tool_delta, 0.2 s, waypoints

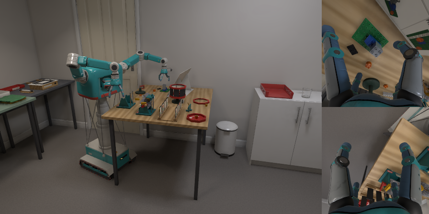R -351 490 1643, -1 100 0, 53 0 85, 126, tips 0 -73 123, 72 0 123, 0 72 123, -72 0 123. L 36 573 2501, 0 100 0, 90 0 -43, 103, tips 0 58 123, 96 0 109, 0 -59 123, -93 0 112. Base. Camera 714, 0 34 94, 100 0 0

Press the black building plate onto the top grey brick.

R500500500t500500500i500500500m500500500r500500500 L510482496500500506485t500496500i500500500m500512500r497500497 B500500500
